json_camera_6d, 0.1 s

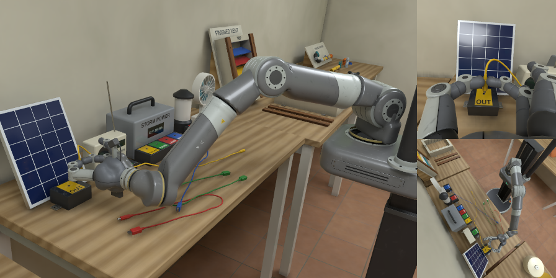R -359 63 1129, -85 -22 48, 52 -29 80, 2, tips 0 -16 156, 30 94 176, 0 10 160, -30 95 177. Base. Camera 646, 9 -92 -37
{"arm": {"position": [-0.359, 0.063, 1.129], "rotation": [0.039, -0.933, -0.357, 0.522, -0.285, 0.804], "gripper": 0.002, "thumb": [0.000, -0.016, 0.156], "index": [0.030, 0.094, 0.176], "middle": [0.000, 0.010, 0.160], "ring": [-0.030, 0.095, 0.177]}, "base": [0.000, 0.000, 0.000]}

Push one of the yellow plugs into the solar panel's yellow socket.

{"arm": {"position": [-0.380, 0.076, 1.148], "rotation": [0.035, -0.933, -0.359, 0.511, -0.292, 0.809], "gripper": 0.000, "thumb": [0.000, 0.006, 0.140], "index": [0.030, 0.094, 0.176], "middle": [0.000, -0.024, 0.131], "ring": [-0.030, 0.095, 0.177]}, "base": [0.000, 0.000, 0.000]}
